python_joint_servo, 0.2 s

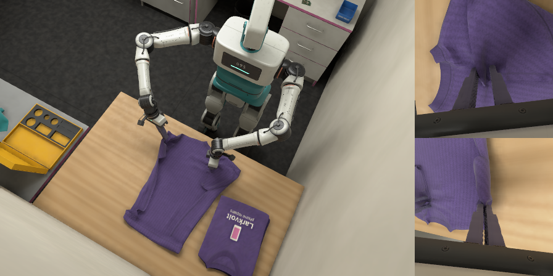R joints 87 52 -101 88 -73 59 -138, 526 -210 903, 9 41 -91, -21 -88 -42, 4. L joints 89 14 -117 75 -84 63 -15, 515 80 816, 2 0 -100, 97 26 2, 24. Torso joints 396. Base. Camera 1095 210 2456, -39 -13 -91, -47 88 8
right.servo_j([1.522, 0.909, -1.762, 1.541, -1.270, 1.027, -2.401])
right.gripper.move(0.004)
left.servo_j([1.558, 0.250, -2.046, 1.308, -1.474, 1.097, -0.268])
left.gripper.move(0.024)
torso.move(0.396)
base.move(0.000, 0.000, 0.000)

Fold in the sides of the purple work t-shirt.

right.servo_j([1.521, 0.909, -1.762, 1.540, -1.269, 1.027, -2.402])
right.gripper.move(0.005)
left.servo_j([1.554, 0.249, -2.045, 1.295, -1.470, 1.098, -0.280])
left.gripper.move(0.020)
